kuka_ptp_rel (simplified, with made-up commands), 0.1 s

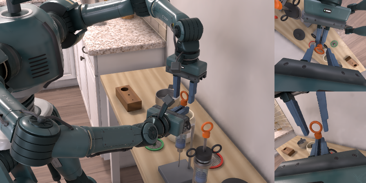R joints 86 31 -111 90 -128 -18 -148, 544 53 279, 33 93 -14, 94 -33 0, 7. L joints 107 14 -102 68 -72 89 121, 542 55 326, 1 0 -100, -93 37 -1, 42. Torso joints 456. Base. Camera 687 -806 847, -28 82 -51, 95 32 0

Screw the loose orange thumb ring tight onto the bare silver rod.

R: GRIP(0.0)
L: PTP_REL {A1 0.34, A2 -0.22, A3 -0.75, A4 -0.50, A5 1.00, A6 -0.18, A7 11.20}
